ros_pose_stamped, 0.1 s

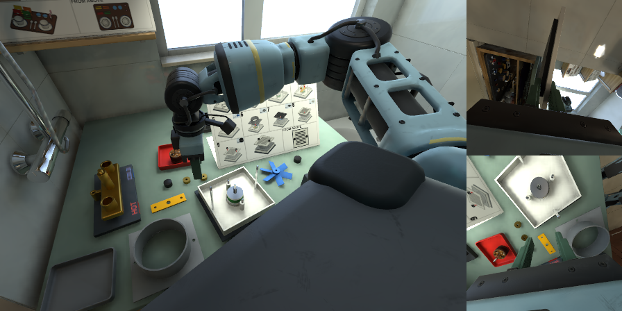R 444 -216 160, -1 0 -100, -86 51 0, 44. L 211 388 23, 87 -50 0, 0 1 100, 16. Base. Head -39 43. Camera 93 -52 556, 57 -46 -69, -63 -78 0
right_pose: {position: {x: 0.4440, y: -0.2163, z: 0.1595}, orientation: {x: 0.493, y: -0.870, z: -0.001, w: 0.003}}
right_gripper: {position: 0.0437}
left_pose: {position: {x: 0.2108, y: 0.3876, z: 0.0235}, orientation: {x: 0.610, y: 0.357, z: 0.353, w: 0.613}}
left_gripper: {position: 0.0156}
base: {forward: 0.0000, left: 0.0000, turn_left: 0.000}
head: {pan: -0.678, tilt: 0.757}

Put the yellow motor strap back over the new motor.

right_pose: {position: {x: 0.4751, y: -0.1761, z: 0.1555}, orientation: {x: 0.538, y: -0.843, z: -0.002, w: -0.001}}
left_pose: {position: {x: 0.2107, y: 0.3874, z: 0.0237}, orientation: {x: 0.609, y: 0.356, z: 0.354, w: 0.614}}
left_gripper: {position: 0.0000}
base: {forward: -0.0001, left: 0.0001, turn_left: 0.000}
